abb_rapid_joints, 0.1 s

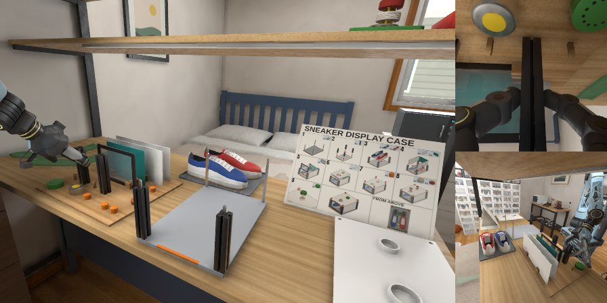R joints -24 6 30 130 -77 27 15, 511 408 102, 65 21 -73, -26 96 4, 19, tips 0 -22 175, 30 116 164, 0 20 177, -30 116 164. Torso joints 272. Base. Camera 259 -483 421, 73 61 -31, 65 -76 6
MoveAbsJ [-23.7,6.2,30.2,130.3,-77.4,26.8,15.5], vmax, fine, tool0;
g_MoveTo 18.9;
Set_thumb [0.0,-22.0,174.7];
Set_index [30.3,116.3,164.2];
Set_middle [0.0,20.1,176.6];
Set_ring [-30.3,116.0,164.5];
Set_torso [271.6];
Set_base [0.0,0.0,0.0];

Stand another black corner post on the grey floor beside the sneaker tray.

MoveAbsJ [-22.1,3.3,30.6,128.4,-66.5,26.3,4.0], vmax, fine, tool0;
g_MoveTo 4.1;
Set_thumb [0.0,2.0,164.7];
Set_index [30.3,108.3,170.1];
Set_middle [0.0,-14.9,159.6];
Set_ring [-30.3,109.0,169.5];
